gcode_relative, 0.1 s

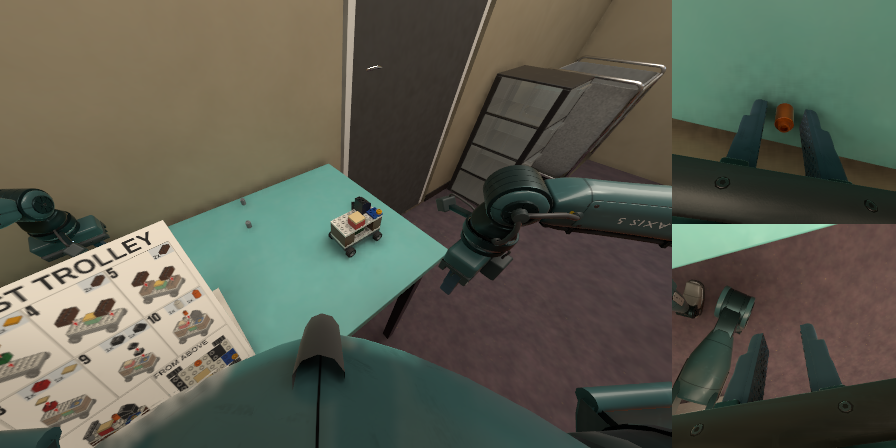R 320 -242 113, 0 -1 -100, 56 -83 1, 30. L 489 590 18, 14 11 -98, -61 79 0, 31. Base. Head -3 46. Camera 110 -4 499, 70 -4 -72, -5 -100 0

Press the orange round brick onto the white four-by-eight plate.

T2 G91 G1 X0.1 Y0.4 Z0.4
